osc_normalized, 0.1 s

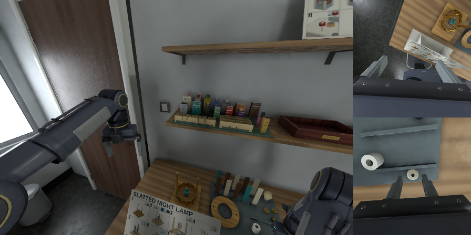R 299 -511 816, 0 1 -100, -36 -93 -1, 43. L 457 184 1260, 0 0 -100, 0 -100 0, 110. Base. Camera 65 -7 1591, 91 -5 -41, -5 -100 0

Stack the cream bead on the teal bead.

[0.002, 0.000, -0.009, -0.003, 0.003, 0.003, 0.22, 0.000, 0.000, 0.000, 0.000, 0.000, 0.000, -1.00, 0.000, 0.000, 0.000]
